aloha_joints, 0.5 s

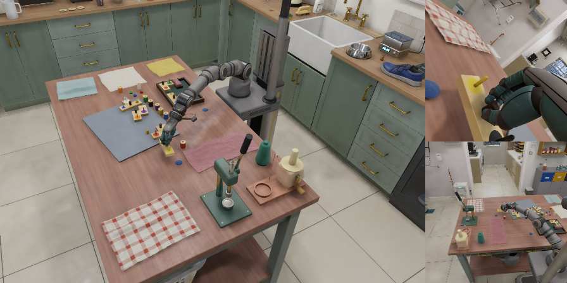R joints -23 63 14 36 -19 27 8, 692 343 75, 28 14 -95, 84 44 31, 7, tips 13 29 104, 20 48 104, 5 50 105. Torso joints 522. Base. Camera 1108 1440 1084, -39 -65 -65, -87 49 4
[-0.396, 1.100, 0.245, 0.632, -0.332, 0.467, 0.133, 0.09, 0.013, 0.029, 0.104, 0.020, 0.048, 0.104, 0.005, 0.050, 0.105, 0.522, 0.000, 0.000, 0.000]

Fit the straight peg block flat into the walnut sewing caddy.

[-0.391, 1.073, 0.250, 0.638, -0.328, 0.487, 0.127, 0.00, 0.013, 0.038, 0.101, 0.019, 0.044, 0.103, 0.005, 0.046, 0.103, 0.522, 0.000, 0.000, 0.000]
